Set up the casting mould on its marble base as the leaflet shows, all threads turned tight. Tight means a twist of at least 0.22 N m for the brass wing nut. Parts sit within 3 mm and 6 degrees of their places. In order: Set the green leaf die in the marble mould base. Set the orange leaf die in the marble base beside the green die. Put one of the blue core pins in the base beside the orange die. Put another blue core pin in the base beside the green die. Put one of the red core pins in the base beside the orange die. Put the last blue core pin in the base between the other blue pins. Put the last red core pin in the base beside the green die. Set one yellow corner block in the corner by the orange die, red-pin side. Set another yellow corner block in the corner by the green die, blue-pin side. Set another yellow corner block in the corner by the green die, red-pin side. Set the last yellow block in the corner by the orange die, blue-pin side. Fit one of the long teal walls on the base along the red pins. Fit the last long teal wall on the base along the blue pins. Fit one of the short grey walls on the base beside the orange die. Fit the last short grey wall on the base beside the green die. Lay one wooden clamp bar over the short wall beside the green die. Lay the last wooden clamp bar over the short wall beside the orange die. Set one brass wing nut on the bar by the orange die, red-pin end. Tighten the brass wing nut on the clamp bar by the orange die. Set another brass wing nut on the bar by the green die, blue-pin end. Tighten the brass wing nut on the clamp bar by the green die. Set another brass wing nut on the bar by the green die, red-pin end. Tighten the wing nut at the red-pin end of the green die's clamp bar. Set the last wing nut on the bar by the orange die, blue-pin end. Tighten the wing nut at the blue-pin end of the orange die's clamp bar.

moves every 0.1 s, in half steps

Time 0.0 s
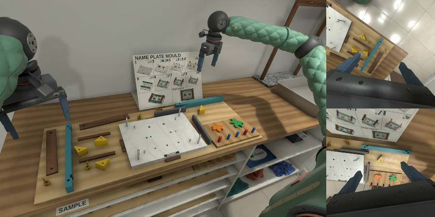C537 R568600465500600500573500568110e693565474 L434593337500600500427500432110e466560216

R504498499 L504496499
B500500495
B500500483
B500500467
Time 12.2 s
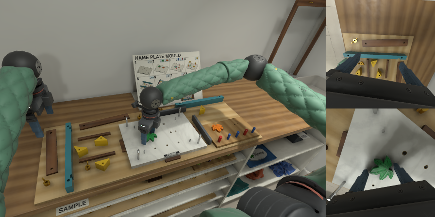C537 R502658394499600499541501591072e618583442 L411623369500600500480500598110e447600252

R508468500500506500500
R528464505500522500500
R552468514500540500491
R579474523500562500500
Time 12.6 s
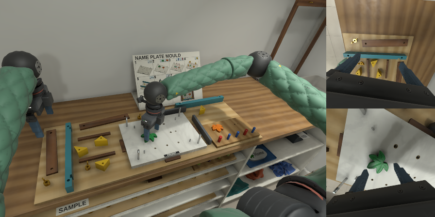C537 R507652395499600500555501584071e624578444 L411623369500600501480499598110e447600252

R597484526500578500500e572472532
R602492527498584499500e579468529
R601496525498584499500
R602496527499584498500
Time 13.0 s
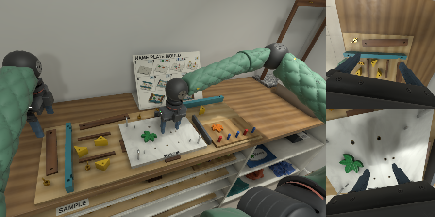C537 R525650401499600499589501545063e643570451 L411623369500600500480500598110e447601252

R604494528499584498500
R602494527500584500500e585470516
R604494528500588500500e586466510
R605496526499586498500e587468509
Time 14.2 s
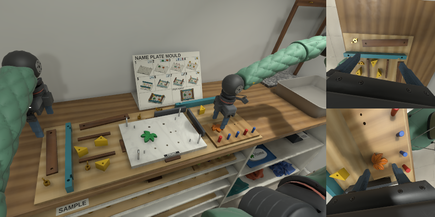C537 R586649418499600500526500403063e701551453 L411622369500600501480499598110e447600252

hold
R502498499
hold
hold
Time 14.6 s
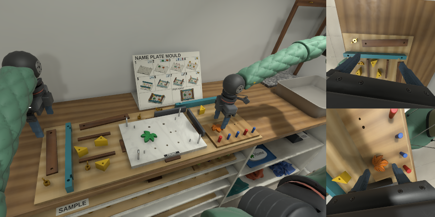C537 R587649418500600499523499403063e702552453 L411623369500600500480500598110e447600252

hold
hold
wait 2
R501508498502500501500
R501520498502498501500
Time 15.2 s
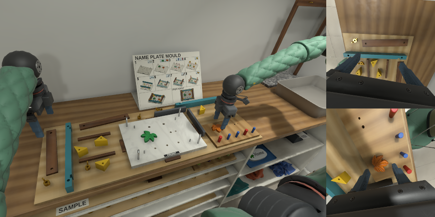C537 R587650418500600500523500403063e701552453 L411623369500600500480500598110e447600252

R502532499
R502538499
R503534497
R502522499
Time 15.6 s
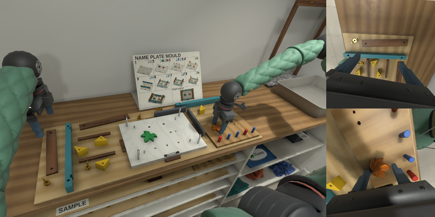C537 R587658418500600500524500403063e699556455 L411623369500600500480500598110e447600252

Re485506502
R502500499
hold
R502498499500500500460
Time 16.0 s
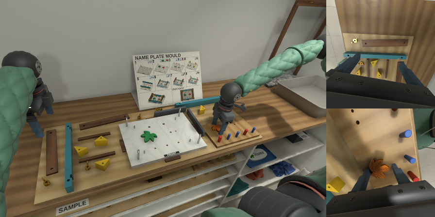C537 R587659418500600500524500403063e698556455 L411623369500600501480499598110e447601252

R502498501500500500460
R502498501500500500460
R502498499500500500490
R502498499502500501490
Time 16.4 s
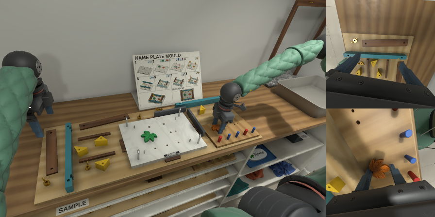C537 R587659418500600500524500403051e698556455 L411623369500600500480500598110e447600252

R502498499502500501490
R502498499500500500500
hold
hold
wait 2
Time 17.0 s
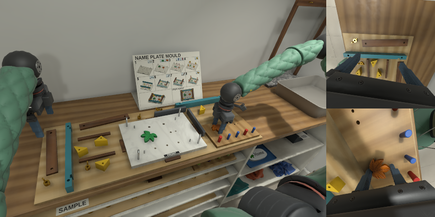C537 R587659418500600500524500403051e698556455 L411623369500600500480500598110e447600252

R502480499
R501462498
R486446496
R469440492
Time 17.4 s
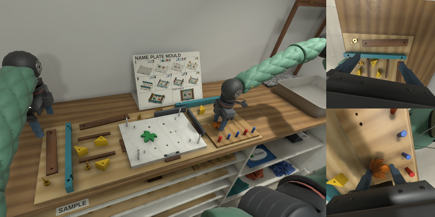C537 R586652418500600501524501403051e699553454 L411623369500600500480500598110e447601252

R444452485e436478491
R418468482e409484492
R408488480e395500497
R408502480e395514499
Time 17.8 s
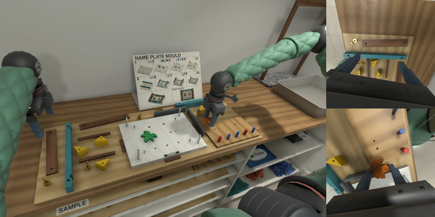C537 R570646414500600500524500403051e683549452 L411623369500600500480500598110e447601252

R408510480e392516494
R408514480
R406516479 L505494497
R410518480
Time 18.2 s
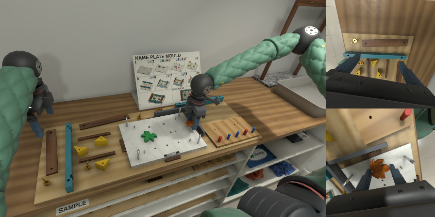C537 R552648410500600500524500403051e662552450 L411623369500600500480500598110e447601252

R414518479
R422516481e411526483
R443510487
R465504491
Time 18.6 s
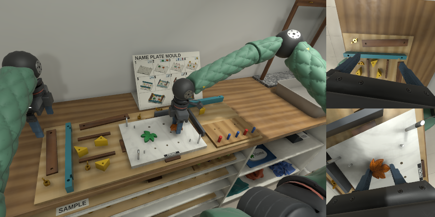C537 R532653406500600501524500403051e645555447 L411623369500600500480500598110e447601252

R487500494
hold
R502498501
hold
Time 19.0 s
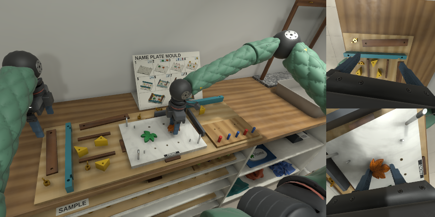C537 R530653406500600501524501403051e643556446 L411623369500600500480499598110e447601252

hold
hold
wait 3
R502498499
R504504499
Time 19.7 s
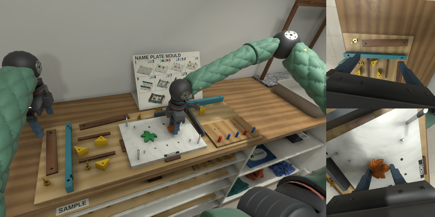C537 R530653406500600501524501403051e643556446 L411623369500600500480500598110e447601252

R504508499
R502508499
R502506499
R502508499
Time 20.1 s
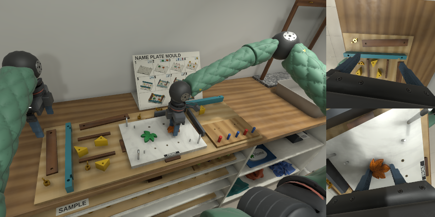C537 R530655406500600500524501403051e643557446 L411623369500600500480500598110e447601252

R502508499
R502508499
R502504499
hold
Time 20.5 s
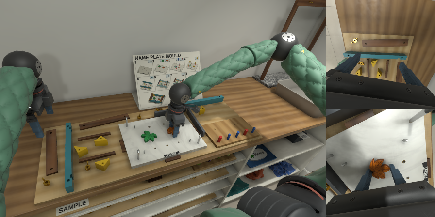C537 R530658406500600501524501403051e642559447 L411623369500600500480500598110e447601252

R502498499501502498511
hold
R502498499500500500500
hold
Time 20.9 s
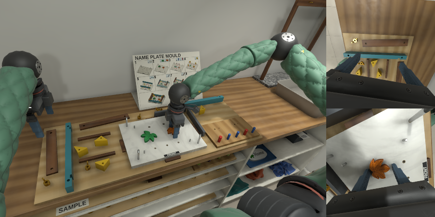C537 R530658406501600501524500403062e642559447 L411623369500600501480500598110e447601252

hold
hold
R504480499
R511464499
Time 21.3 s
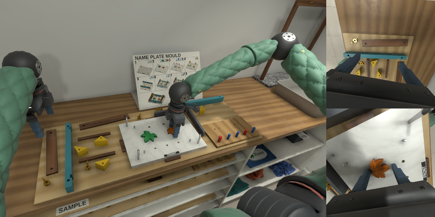C537 R531656406500600501524500403062e642558447 L411623369500600500480500598110e447601252

R533458500
R558460499500500500464
R583468499e563478513
R599478500500502500500e575478514
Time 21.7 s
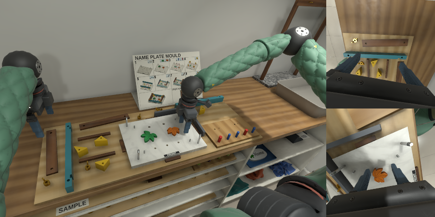C537 R541649406500600501524501403059e654552448 L411623369500600501480499598110e447601252

R608486500e581486515
R606492499e585494516
R604494499e582494511
R608494500500502500500e589496509
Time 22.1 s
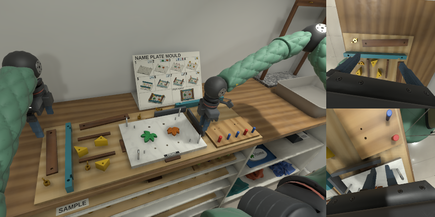C537 R567647406500600501523501403026e674548451 L411623369500600500480500598110e447601252

R608494500e589498507
R608494500e592502506
R606494499e593504502
R603494501498502499500e594506496
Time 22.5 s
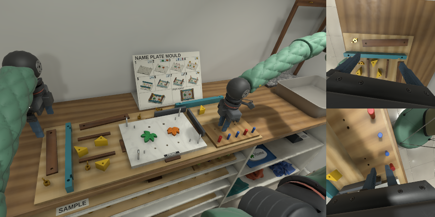C537 R590646406499600501522501402026e696547451 L411623369500600501480499598110e447601252

R603494501
R591494499
R571496498
R546496498501500498500
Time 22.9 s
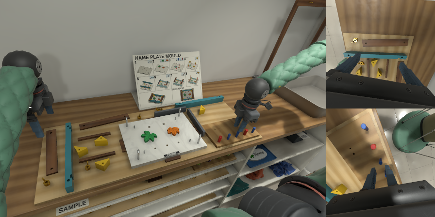C537 R607646406499600500521500402026e717548449 L411622369500600501480499598110e447601252

R523498500
hold
R502498499
hold
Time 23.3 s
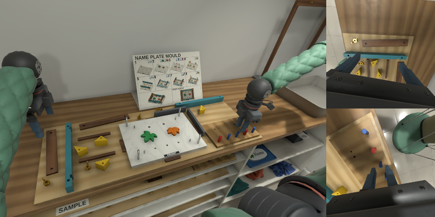C537 R609646406500600500521500402026e720549449 L411623369500600500480500598110e447601252

hold
hold
hold
hold
R501510498e486502505
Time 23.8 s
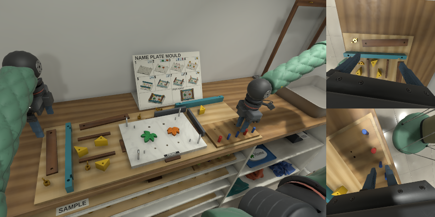C537 R609646406500600500521500402026e720549449 L411623369500600500480500598110e447601252

R501522498e483508510
R502532501e480518513
R502536501e481522516
R502532499e482522514
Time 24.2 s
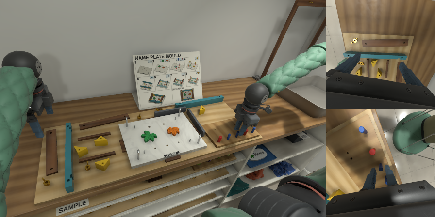C537 R608652407500600500521500402026e717551450 L411623369500600500480500598110e447601252

R502522499e485516510
R502510499
hold
hold
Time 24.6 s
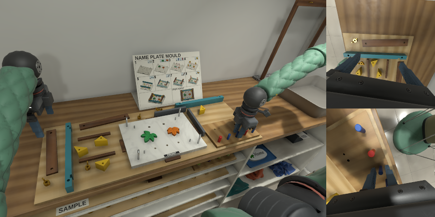C537 R609656406500600500521500402026e716553451 L411623369500600500480500598110e447601252

R502496499500502500474
hold
hold
hold
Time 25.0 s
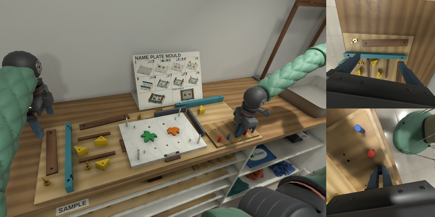C537 R609656406500600500520500402010e716552451 L411623369500600500480500598110e447601252

hold
hold
R502478499
R497454497
R477434494e484472492
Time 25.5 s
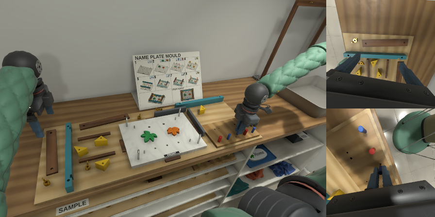C537 R607649406500600500520500402010e717551450 L411623369500600500480500598110e447601252

R453426490e457460491
R426436482e423462494
R407450477e399472500
R397466477e384482502
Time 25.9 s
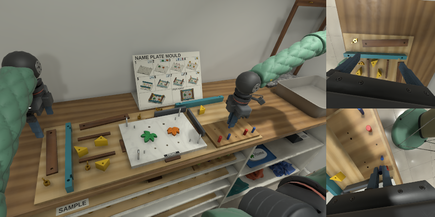C537 R590637402501600500520500402010e703542448 L411623369500600500480500598110e447601252

R395476476e380488499
R393484476e377494496
R393490476e380500493
R393496474e380508491
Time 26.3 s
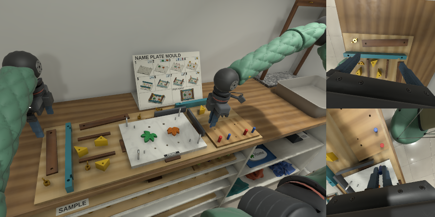C537 R567635397501600500520500402010e679539446 L411623369500600500480500598110e447601252

R393502474e379514489
R395512476e382520485
R400524478e386528484
R412542481e394538486
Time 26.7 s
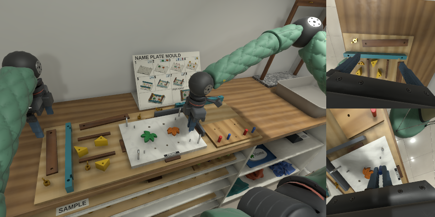C537 R544639392501600500520500402010e655542443 L411623369500600500480500598110e447601252

R432554484e409542490
R459554489e436540498
R485544496e462532502
R500522500
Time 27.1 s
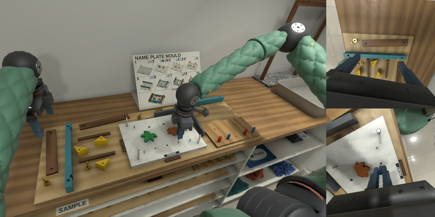C537 R536650391500600500520500402010e642547441 L411623369500600500480500598110e447601252

hold
hold
hold
hold
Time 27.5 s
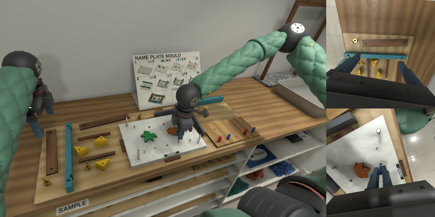C537 R536650391500600500520500402010e642548442 L411623369500600501480499598110e447601252

hold
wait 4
R502500499
R505504497500498500500
R505506497
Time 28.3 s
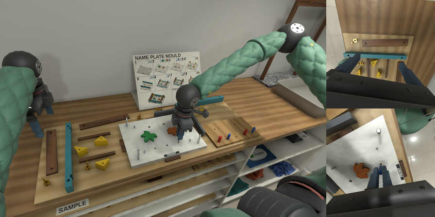C537 R536651391500600500521500402010e642548442 L411623369500600500480500598110e447601252

R502506499
R502508499
R502508499
R502508499
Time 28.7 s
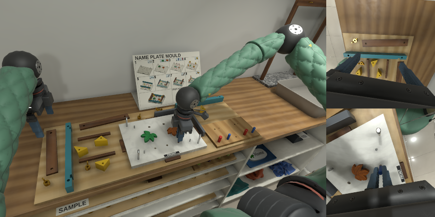C537 R536653390500600500521500402010e641549442 L411623369500600500480500598110e447601252

R502508499
R502506499
hold
R502498499499500502510
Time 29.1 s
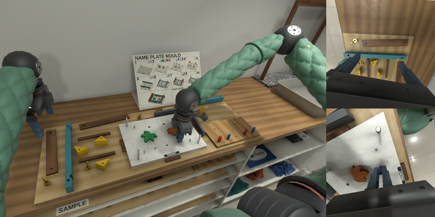C537 R536655390500600500521500402010e641550442 L411623369500600500480500598110e447601252

hold
hold
hold
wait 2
R504478499502500501505
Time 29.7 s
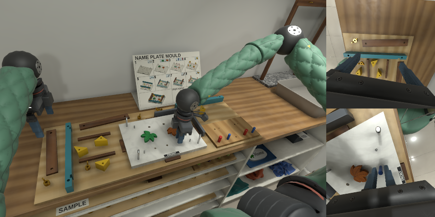C537 R536655390500600500521500402020e641551443 L411623369500600500480500598110e447601252

R510460501
R528442503500500500500
R550436507
R573444513e568474510
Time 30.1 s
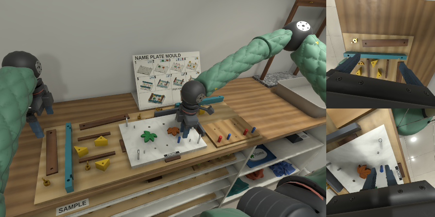C537 R541644391500600500521500402025e649545443 L411623369500600501480500598110e447601252

R589462515e577480514
R597482517e582490518
R601492517
R601502517
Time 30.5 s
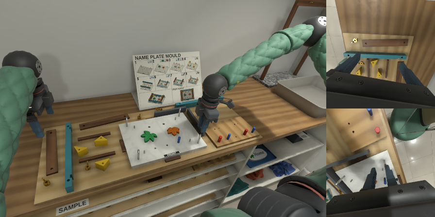C537 R562639395499600500521500402025e669540446 L411623369500600501480499598110e447601252

R599506518
R601510517e585510514
R599512516e586510510
R591514516e580514509
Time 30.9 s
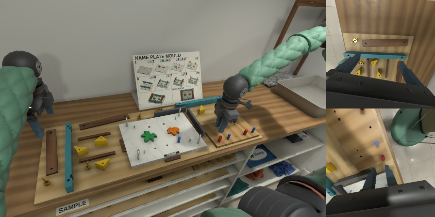C537 R580641399499600500521500402025e690542449 L411623369500600500480500598110e447601252

R585516514e575518507
R560514510e548516507
R536512505e523516506
R518508503e505512505
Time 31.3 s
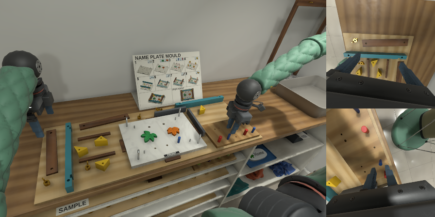C537 R595645401499600500521500402025e704544449 L411622369500600501480499598110e447601252

R506502500e495506503
hold
hold
hold
